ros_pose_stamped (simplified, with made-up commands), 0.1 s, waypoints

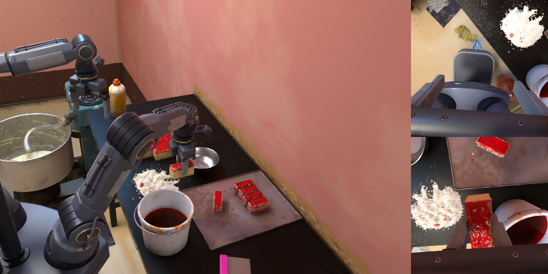R 405 -371 198, 0 0 -100, -70 -71 0, 32. L 375 -44 362, 0 0 -100, 0 -100 0, 110. Camera -533 -733 1039, 78 24 -57, 34 -94 7
right_pose: {position: {x: 0.4050, y: -0.3705, z: 0.1978}, orientation: {x: 0.925, y: -0.380, z: 0.002, w: 0.001}}
right_gripper: {position: 0.0323}
left_pose: {position: {x: 0.3752, y: -0.0435, z: 0.3625}, orientation: {x: -1.000, y: 0.000, z: 0.002, w: 0.001}}
left_gripper: {position: 0.1100}

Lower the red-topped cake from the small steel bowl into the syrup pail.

right_pose: {position: {x: 0.3103, y: -0.3726, z: 0.2078}, orientation: {x: 0.925, y: -0.380, z: 0.001, w: -0.004}}
right_gripper: {position: 0.0319}
left_pose: {position: {x: 0.3752, y: -0.0433, z: 0.3624}, orientation: {x: -1.000, y: 0.000, z: 0.001, w: 0.000}}
